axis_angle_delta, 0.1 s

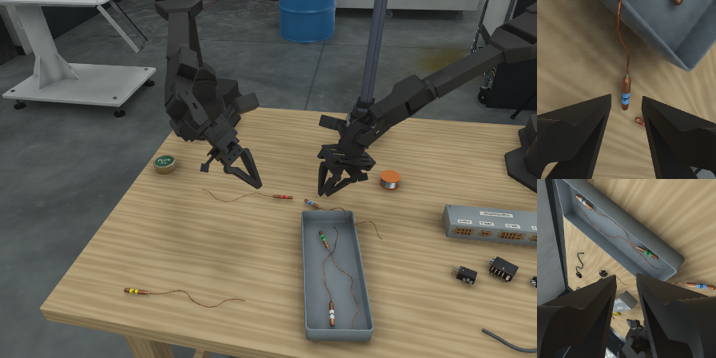R 464 -143 149, 11 75 -66, -62 -47 -63, 15. L 336 -35 49, 24 -46 -86, 70 -53 48, 23. Camera 1011 88 629, -73 -28 -62, -32 95 -4

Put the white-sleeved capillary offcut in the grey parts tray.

right rotation: -0.88 -0.07 -0.46 0.1
left position: 0.3 -0.7 -1.4; rotation: -0.21 0.41 -0.89 0.8
